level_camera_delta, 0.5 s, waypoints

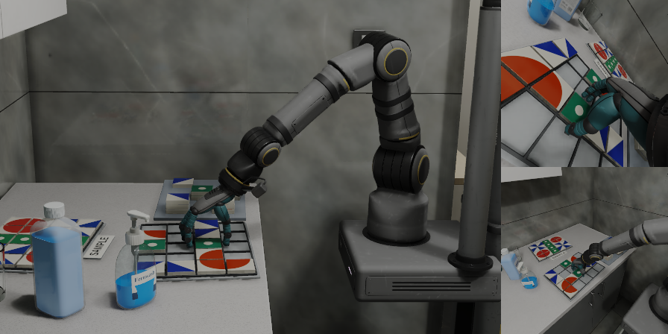R -80 558 1413, 0 100 0, -100 0 -10, 60, tips 13 3 105, 18 75 105, 3 75 105. Base. Camera 1490, 0 27 96, 100 -1 0

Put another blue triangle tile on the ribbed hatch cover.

R482453552500502500501t500500500i500500500m500500500 B500500500
